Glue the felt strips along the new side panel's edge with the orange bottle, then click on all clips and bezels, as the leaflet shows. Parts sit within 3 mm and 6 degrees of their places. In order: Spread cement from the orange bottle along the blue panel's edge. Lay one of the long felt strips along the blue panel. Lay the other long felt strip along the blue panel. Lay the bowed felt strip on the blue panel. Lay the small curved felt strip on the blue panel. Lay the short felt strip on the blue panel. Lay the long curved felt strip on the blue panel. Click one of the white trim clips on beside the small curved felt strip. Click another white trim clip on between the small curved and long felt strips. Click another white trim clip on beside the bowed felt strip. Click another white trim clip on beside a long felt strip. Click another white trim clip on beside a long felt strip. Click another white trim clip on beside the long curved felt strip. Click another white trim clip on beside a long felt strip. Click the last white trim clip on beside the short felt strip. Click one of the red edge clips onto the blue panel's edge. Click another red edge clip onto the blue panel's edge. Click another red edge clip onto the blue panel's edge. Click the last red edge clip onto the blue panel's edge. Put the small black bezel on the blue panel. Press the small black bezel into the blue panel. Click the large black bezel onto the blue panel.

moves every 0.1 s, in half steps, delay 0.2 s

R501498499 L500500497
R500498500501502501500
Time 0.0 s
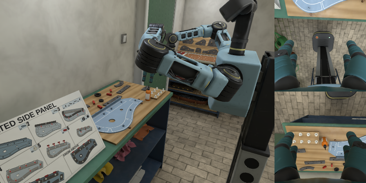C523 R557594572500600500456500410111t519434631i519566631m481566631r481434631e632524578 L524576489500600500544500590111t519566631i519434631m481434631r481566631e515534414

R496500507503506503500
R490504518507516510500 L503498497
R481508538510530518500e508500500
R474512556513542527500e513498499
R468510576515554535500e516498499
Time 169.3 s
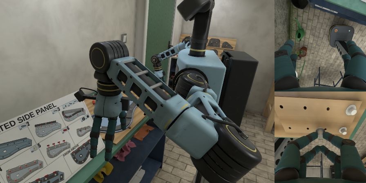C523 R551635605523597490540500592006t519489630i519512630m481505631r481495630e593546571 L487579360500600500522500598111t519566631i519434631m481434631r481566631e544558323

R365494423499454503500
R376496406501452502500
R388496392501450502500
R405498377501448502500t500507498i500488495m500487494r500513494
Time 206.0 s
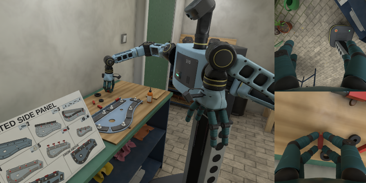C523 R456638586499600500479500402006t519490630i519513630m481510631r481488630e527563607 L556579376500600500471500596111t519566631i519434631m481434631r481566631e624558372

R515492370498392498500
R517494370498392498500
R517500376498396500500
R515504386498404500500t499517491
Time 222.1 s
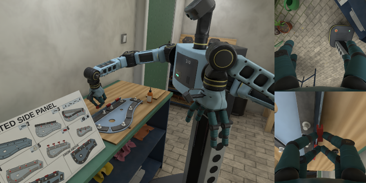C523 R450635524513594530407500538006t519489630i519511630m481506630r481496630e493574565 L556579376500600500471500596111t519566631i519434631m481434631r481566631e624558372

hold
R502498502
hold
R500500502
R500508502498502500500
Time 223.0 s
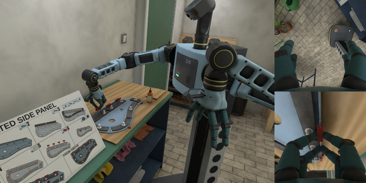C523 R450638522517594530413500549006t519489630i519511630m481506630r481496630e493575561 L556579376500600500471500596111t519566631i519434631m481434631r481566631e624558372

R502522502
R502520502
R502520502
R502516502
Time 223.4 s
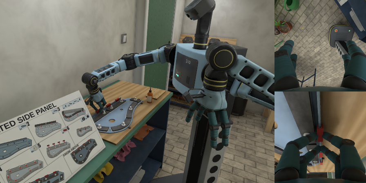C523 R450642522517594530413500549006t519489630i519511630m481506630r481496630e493577560 L556579376500600500471500596111t519566631i519434631m481434631r481566631e624558372

R502518502
Rt500517492
hold
hold
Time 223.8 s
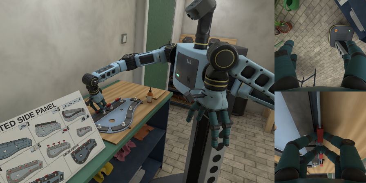C523 R450643521516594529413499549006t518489629i519511630m481506630r481496630e493578560 L557579376500600500471500596111t519566631i519434631m481434631r481566631e624558372

hold
R502508502t500509496i500484493m500485492r500515491
R502504502t500499500i500499500m500499500r500499500
R502500502t500498500i500502500m500502500r500498500
R504498502t500496500i500504500m500504500r500496500
R504496502
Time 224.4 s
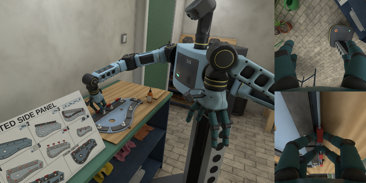C523 R450643521516594529413500549007t518488629i519512630m481507630r481495631e493578560 L556579376500600500471500596111t519566631i519434631m481434631r481566631e624558372

R504494502
R502490504i500500499
R502484504t500501501i500501500m500506500r500492500
R500468506498502500500t500500501
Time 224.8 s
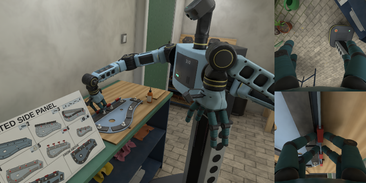C523 R450643521516594530413500549014t518484629i519515630m481510630r481492631e493578560 L556579376500600500471500596111t519566631i519434631m481434631r481566631e624558372

R500452514496500502500t501494501i500507501m500511500r500487500
R495452548490500504500t501491501i500509501m500510500r500489500
R494464588484498508500m500508501
R489484626476498513500
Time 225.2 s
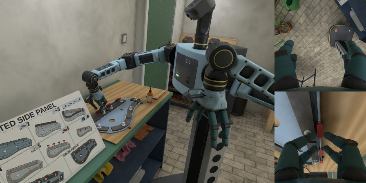C523 R450638522516594529413500549017t518483630i519517630m481516630r481484631e493576562 L556579376500600500471500596111t519566631i519434631m481434631r481566631e624558372

R487500646470498515500
R486512654468498517500m500501500
R485520646470498517500
R489522620476500515500
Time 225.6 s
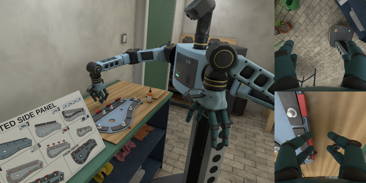C523 R448634540509598517412500548031t519476631i519524631m481524631r481476631e500572581 L556579376500600500471500596111t519566631i519434631m481434631r481566631e624558372

R494522586484500510500
R497514548
hold
hold
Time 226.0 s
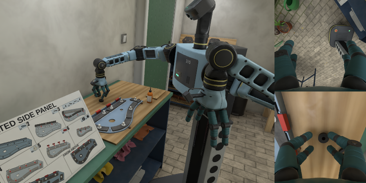C523 R445638562501600501412500547032t519476631i519524631m481524631r481476631e512569596 L556579376500600500471500596111t519566631i519434631m481434631r481566631e624558372

R502500500
hold
hold
hold
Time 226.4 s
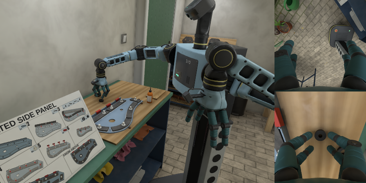C523 R445639565500600500412500547032t519476631i519524631m481524631r481476631e513569597 L556579376500600500471500596111t519566631i519434631m481434631r481566631e624558372

hold
R502500498
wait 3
R502514500
R502528500
R502540500
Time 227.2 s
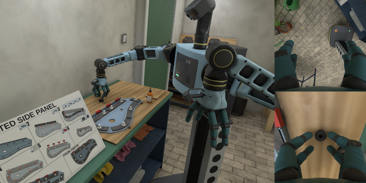C523 R445639564500600500412500547032t519476631i519524631m481524631r481476631e513569597 L556579376500600500471500596111t519566631i519434631m481434631r481566631e624558372

R502540500498500500500t500505500i500496500m500495500r500504500
R502530500
R502516500t500505500i500496500m500495500r500504500
Rt500505500i500496500m500495500r500504500
